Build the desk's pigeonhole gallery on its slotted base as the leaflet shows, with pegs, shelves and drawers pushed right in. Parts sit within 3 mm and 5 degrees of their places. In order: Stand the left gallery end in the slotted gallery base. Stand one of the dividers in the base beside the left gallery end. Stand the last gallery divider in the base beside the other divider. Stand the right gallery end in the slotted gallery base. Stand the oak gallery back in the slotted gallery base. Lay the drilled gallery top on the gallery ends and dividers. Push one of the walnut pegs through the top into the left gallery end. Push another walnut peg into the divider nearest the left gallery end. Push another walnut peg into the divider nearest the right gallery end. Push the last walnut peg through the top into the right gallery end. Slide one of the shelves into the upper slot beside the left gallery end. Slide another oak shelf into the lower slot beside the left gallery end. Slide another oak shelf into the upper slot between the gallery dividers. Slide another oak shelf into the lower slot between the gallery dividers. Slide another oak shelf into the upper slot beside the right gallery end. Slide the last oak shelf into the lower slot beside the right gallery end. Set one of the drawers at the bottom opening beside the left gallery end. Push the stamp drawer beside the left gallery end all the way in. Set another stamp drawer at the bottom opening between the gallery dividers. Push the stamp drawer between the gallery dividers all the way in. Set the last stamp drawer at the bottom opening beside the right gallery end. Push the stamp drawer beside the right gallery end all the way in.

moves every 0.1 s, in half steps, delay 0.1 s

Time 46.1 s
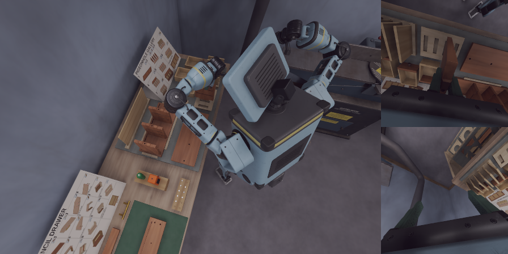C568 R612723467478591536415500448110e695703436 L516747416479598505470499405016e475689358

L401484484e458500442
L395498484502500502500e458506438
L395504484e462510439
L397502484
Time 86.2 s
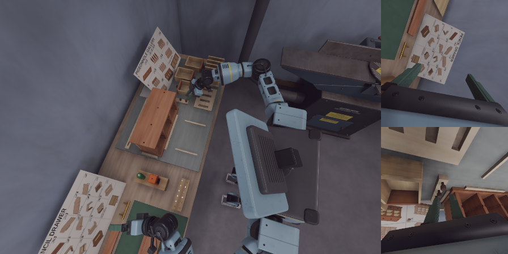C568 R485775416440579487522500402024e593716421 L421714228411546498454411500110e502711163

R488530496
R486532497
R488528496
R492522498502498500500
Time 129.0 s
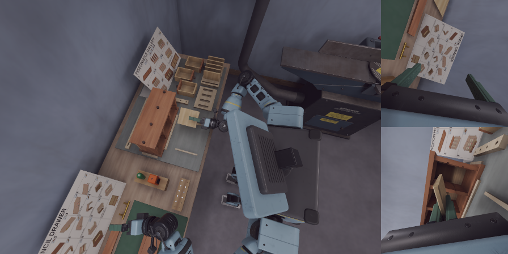C568 R486761365404501529512592536008e570737412 L421715228411546498454411500110e502711163

R454494404464500511500e413544435
R454496404466500511500e419544429
R454494406468500509500e427538425
R455500418476500507500e439532428
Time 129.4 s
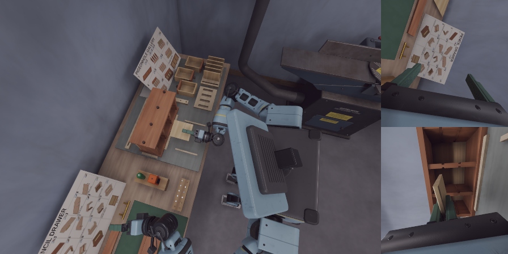C568 R477759346404500529505599513008e556744401 L421714228411546498454411500110e502711163

R457502434484500505500e454522438
R468506453e468514455
R479504471e479508473
R487504484e489504484
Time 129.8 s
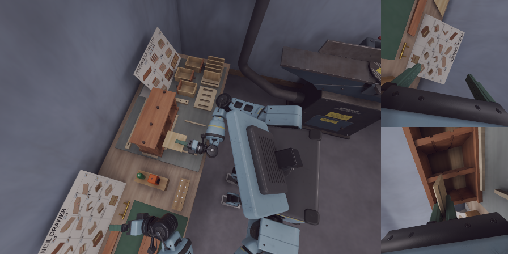C568 R468760331405501530501600500008e545749387 L421714228411546498454411500110e502711163

R492500492e494500492
R498500496
hold
hold
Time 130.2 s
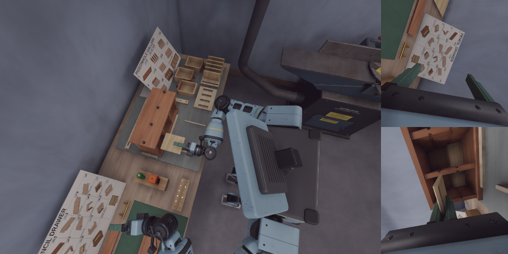C568 R466761328404501529502600500008e543750385 L421715228411546498454411500110e502711163

hold
R490496502500498504500
R480494505
R480494505
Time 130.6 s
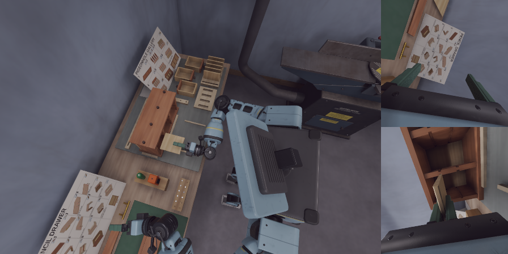C568 R465760329404500529500600501008e543750385 L421714228411546498454411500110e502711163

R482498505
R486500505500500502500
R488498504
hold
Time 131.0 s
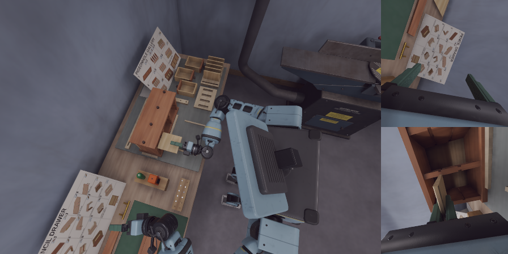C568 R461760330404499528499600500008e542749385 L421714228411546498454411500110e502711163

R498498500
hold
hold
R490498502
R478498507
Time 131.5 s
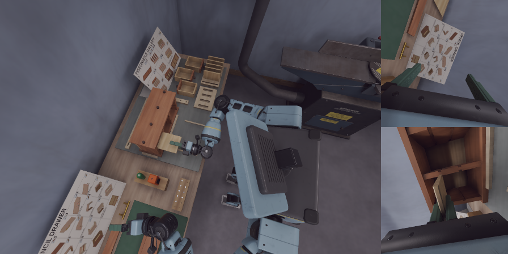C568 R460760330404499528500600500008e542749385 L421714228411546498454411500110e502711163

R464498511e492488496
R454498514e490486494
R449498516e490488492
R449498516e488490492
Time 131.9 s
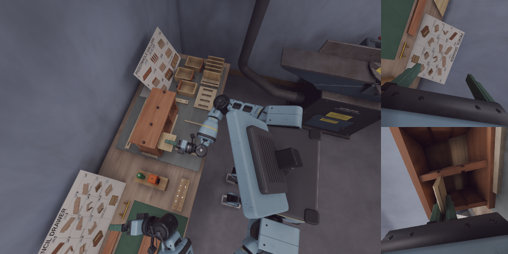C568 R452760332404499529500600500008e541747384 L421714228411546498454411500110e502711163

R449498516
R449498516
R453498516
R458498514
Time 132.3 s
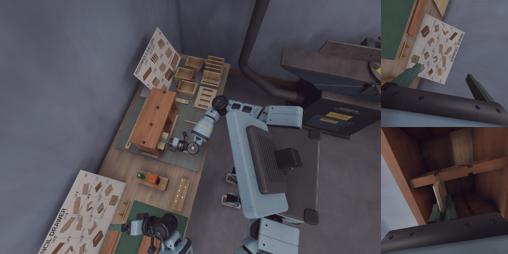C568 R440760336404499529500600501008e538745382 L421714228411546498454411500110e502711163

R468498511
R478498507
R488498504
R494498502
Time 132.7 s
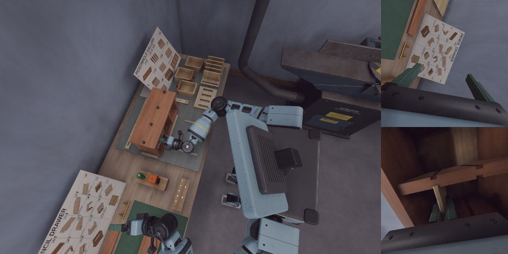C568 R434760338404499528500600501008e536745379 L421714228411546498454411500110e502711163

R496498502
hold
hold
R500500500498500500510
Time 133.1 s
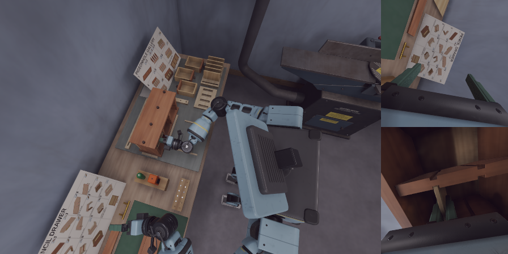C568 R433760338404499528500600501008e536745379 L421714228411546498454411500110e502711163

hold
R500502500
hold
R502502500
R512502498e500496504
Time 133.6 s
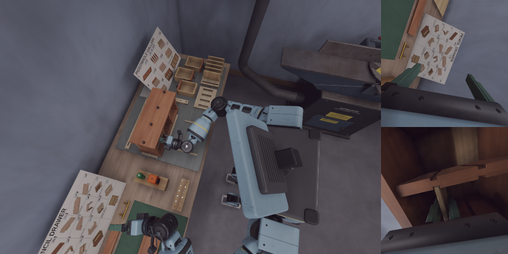C568 R433760338404500529500600500018e536745379 L421714228411546498454411500110e502711163

R526500493e504498508
R549498484e513506514
R573500479e519512519
R590502491502500500500e527512531
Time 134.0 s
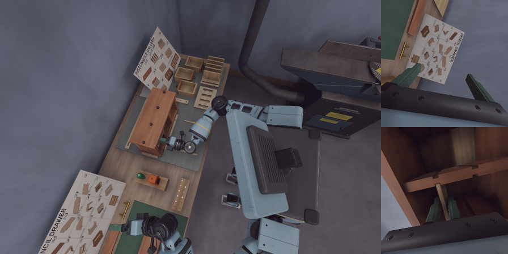C568 R439760336404500528500600500018e538745381 L421714228411546498454411500110e502711163

R598502508504500500500e538510543
R593502536512500498500e548498556
R584502559520500495500e557486568
R575504575528502493500e563476572
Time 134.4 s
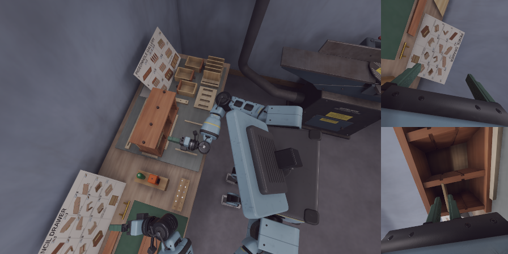C568 R460760338404499528501600504018e546746391 L421714228411546498454411500110e502711163

R569506583532502491500e569470569
R565504586534500491500e577464567
R565506586536500491500e582464563
R565504586534500491500e588464557
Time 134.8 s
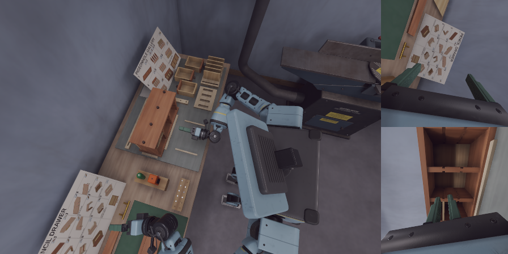C568 R476761356404499528507596526018e561740406 L421714228411546498454411500110e502711163

R565504584534500489500e594464548
R565504584534502489500e602462542
R565504586534502491500e605462534
R565506586534500491500e609462526
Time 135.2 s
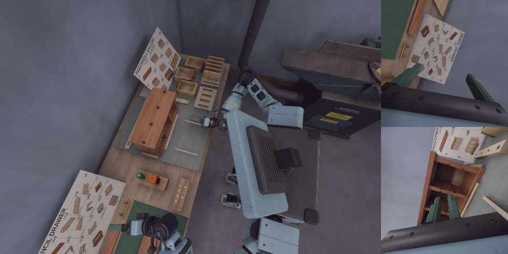C568 R490762374404500529515585550018e582731417 L421714228411546498454411500110e502711163

R565506586534500491500
R565504584534500491500
R567504584534500491500
R565504584534500491500
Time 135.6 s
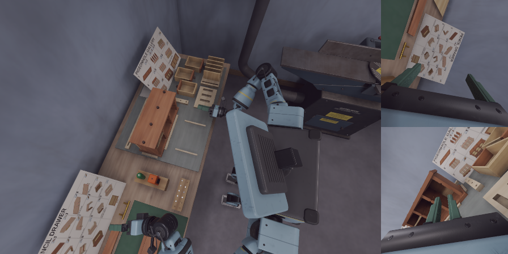C568 R507763395404499528521565573018e613722421 L421714228411546498454411500110e502711163

R565504584534500491500
R565504586534502491500
R565504586534502491500
R565504584534500491500e571476473
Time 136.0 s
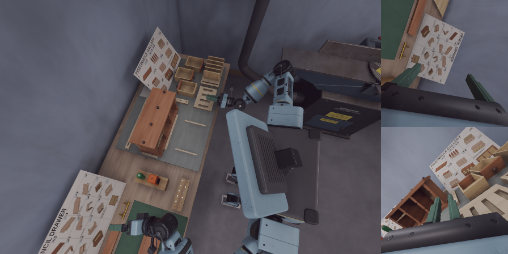C568 R520764412404499529525546585018e629716417 L421714228411546498454411500110e502711163

R565506584532500489500
R565504586532500491500
R565506586534500491500
R559514584530502491500
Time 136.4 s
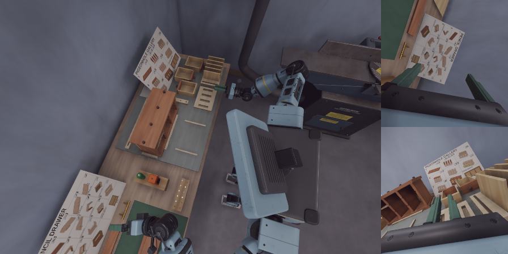C568 R535766431404499528528521594018e642711412 L421714228411546498454411500110e502711163

R553524582524502493500
R541536575516500495500
R526542561508500498500
R514536542
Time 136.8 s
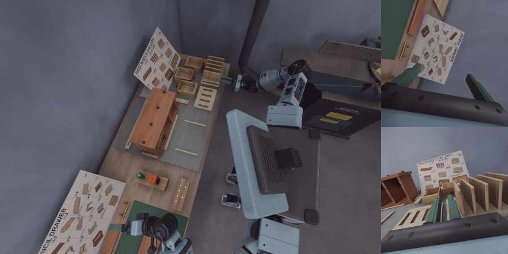C568 R547771448404499528528501596018e641710412 L421714228411546498454411500110e502711163

R507522524
R505514514
R502508508
hold
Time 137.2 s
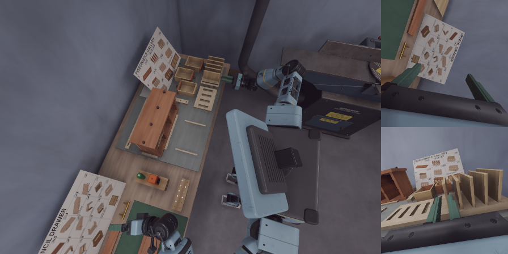C568 R549777455404499529529500596018e636713415 L421714228411546498454411500110e502711163

hold
R500500500
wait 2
R494508504
R484516507
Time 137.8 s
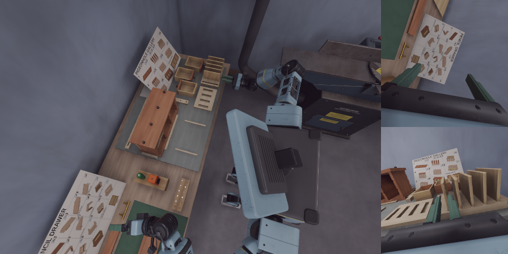C568 R549777455404500529529500596018e636713415 L421714228411546498454411500110e502711163

R466518511502500498500
R453514518
R443508520
R443504518
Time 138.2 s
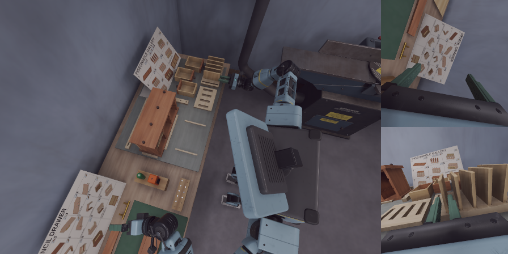C568 R542780458404500529529499596018e630716417 L421714228411546498454411500110e502711163

R456500514
R472500509
R486498505
hold
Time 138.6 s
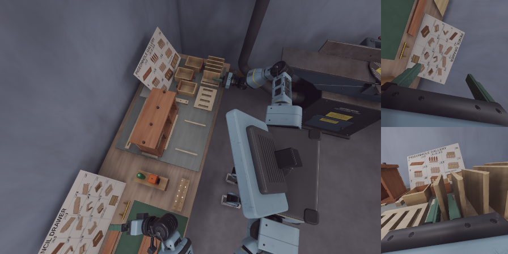C568 R532781461404500529529499596018e623719419 L421714228411546498454411500110e502711163

hold
R500500500500500500483
hold
hold
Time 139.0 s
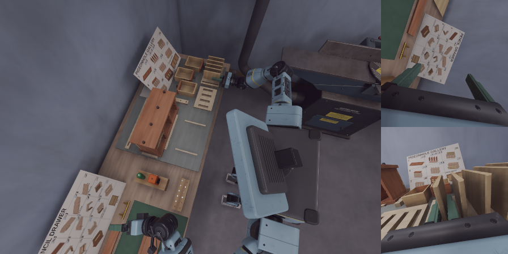C568 R532781461404500529529499596008e623719419 L421714228411546498454411500110e502711163

hold
hold
R502488500
R500474500
R500456500
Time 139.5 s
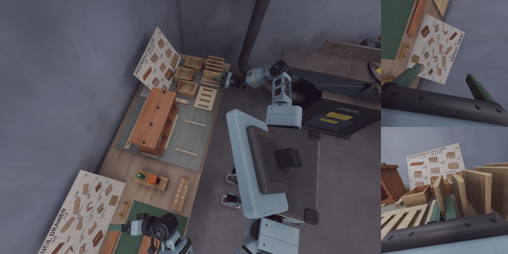C568 R532780461404500529529499596008e624719419 L421714228411546498454411500110e502711163

R498444494498500500500
R489446474492500502500e546484486
R478456451484500505500e538492487
R465476427474500509500
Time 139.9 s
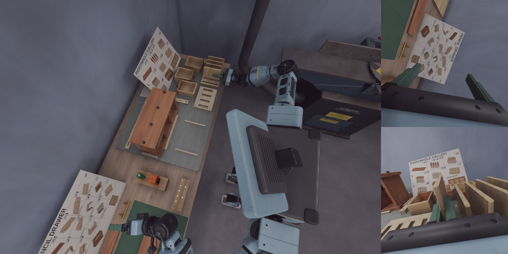C568 R531769459404501529529502596008e632715416 L421714228411546498454411500110e502711163

R459494410470498511500
R456508404468498509500
R454506404466500509500
R454506404466500509500
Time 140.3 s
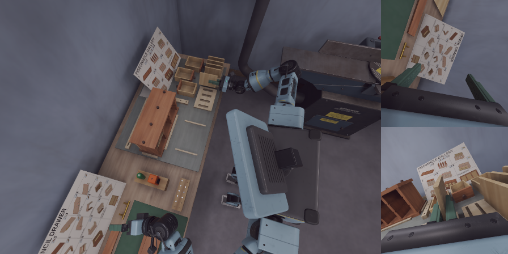C568 R522767441404500529528525593008e632715416 L421715228411546498454411500110e502711163

R454506404466500511500
R454504404466500511500
R454504402466498509500
R456504402468498509500
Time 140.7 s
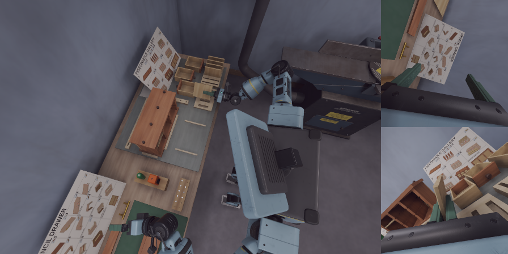C568 R511768417404500529525553581008e619720420 L421714228411546498454411500110e502711163

R456504404468500509500e418524509
R454506404466500509500e404528504
R454504404466500511500e402532498
R456506404466500509500
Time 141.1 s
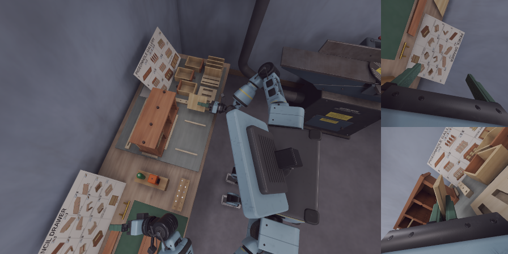C568 R502769398404500529521571568008e604724421 L421714228411546498454411500110e502711163

R456504404468500509500
R454506404468500509500
R454506404466500511500e400546462
R454504404466500511500e404544454
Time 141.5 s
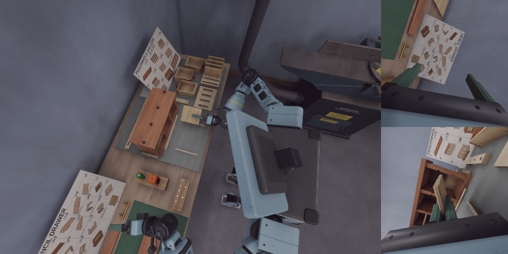C568 R492770376404501529515587547008e583734417 L421714228411546498454411500110e502711163

R456504404468500509500e414548447
R456504404468500509500e420550439
R456506402466500509500e425548433
R454506406468500509500e433546428
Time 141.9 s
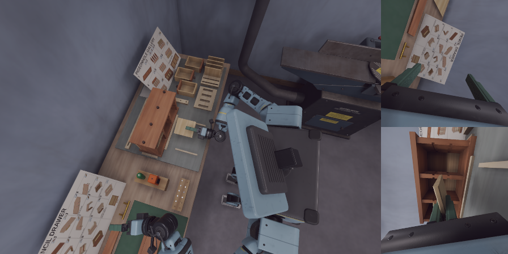C568 R482771355404500529507597524008e563744406 L421715228411546498454411500110e502711163

R457508410472500509500e441542428
R459512421480500507500e451534432
R462512437488498504500e462524441
R470514459
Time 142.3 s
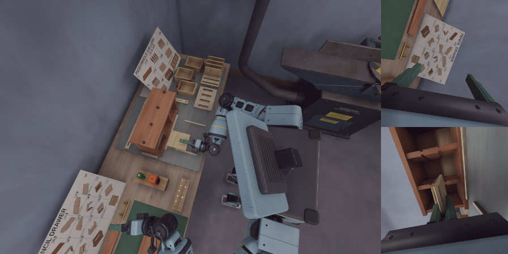C568 R472773335404500529501600503008e550753390 L421714228411546498454411500110e502711163

R481512475
R489506486500500500500
R494502492
hold
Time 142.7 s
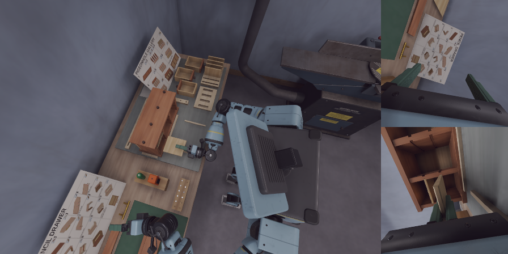C568 R467775328404500529500600501008e546756382 L421714228411546498454411500110e502711163

hold
hold
R494498502
R486496505
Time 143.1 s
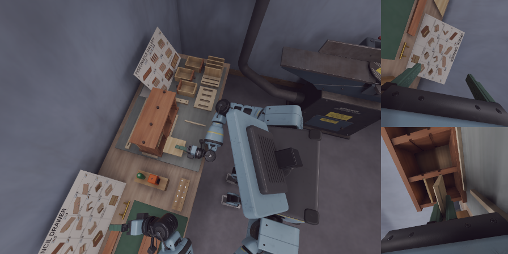C568 R467775328404500529500600501008e545756382 L421714228411546498454411500110e502711163

R482496505
R480498505
R482498505
R486498505
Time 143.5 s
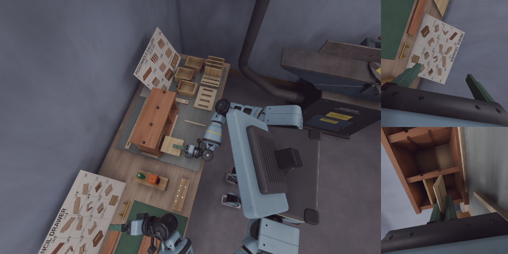C568 R462774329404500529500600501008e545755382 L421714228411546498454411500110e502711163

R490500504
R492500502
hold
hold
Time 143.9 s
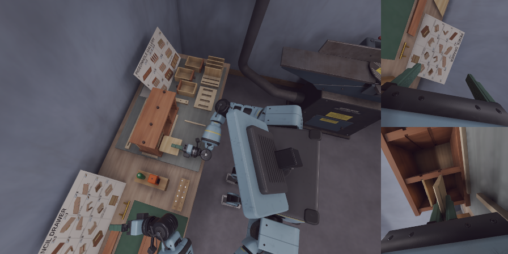C568 R461774330404500529500600501008e544755382 L421714228411546498454411500110e502711163

hold
R490500504
R480500507e492492496
R464500511e488488494
R454500514e488490490
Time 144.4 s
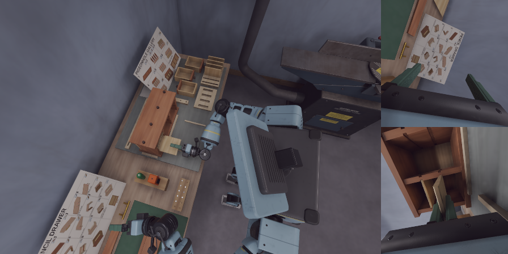C568 R459774331404500529500600501008e544754382 L421714228411546498454411500110e502711163

R449500516e486490491
R449500516e486490489
R449502516498500500500e485492487
R449502516e485492485
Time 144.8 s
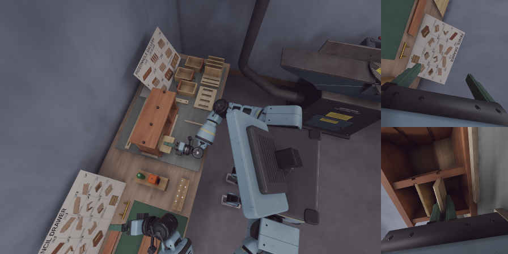C568 R448774334404500529500600501008e541752380 L421715228411546498454411500110e502711163

R453502516e485492485
R458500514500500500500
R468500511
R478500509
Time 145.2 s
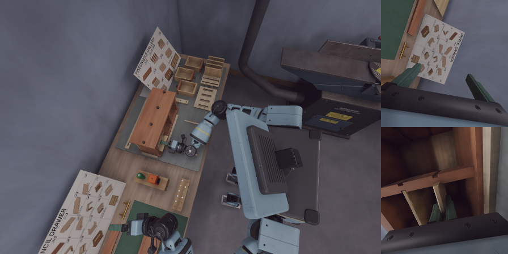C568 R437775337404500529500600501008e538750376 L421714228411546498454411500110e502711163

R486500507
R492502504
hold
hold
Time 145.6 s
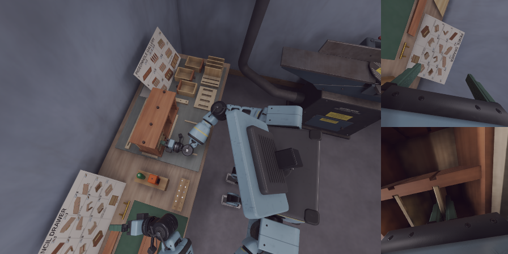C568 R434775338404500529500600501008e537750375 L421714228411546498454411500110e502711163

R500502502500500500510
hold
hold
hold
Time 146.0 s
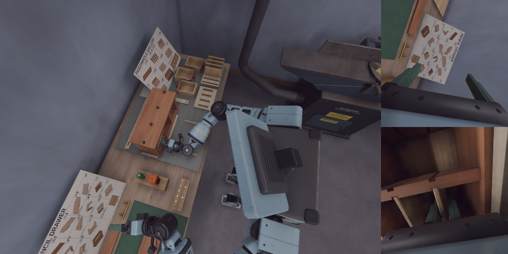C568 R433775339404500529500600501018e537750375 L421714228411546498454411500110e502711163

R502498498
R512498496
R526500491
R547500484
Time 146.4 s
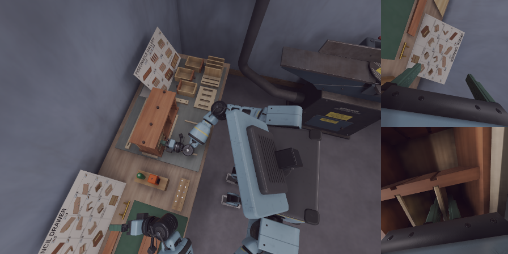C568 R435775338404500529500600501018e537750376 L421714228411546498454411500110e502711163

R569498481e517508523
R586488491e523502537
R592476505502502500500e532496549
R589474531508500498500
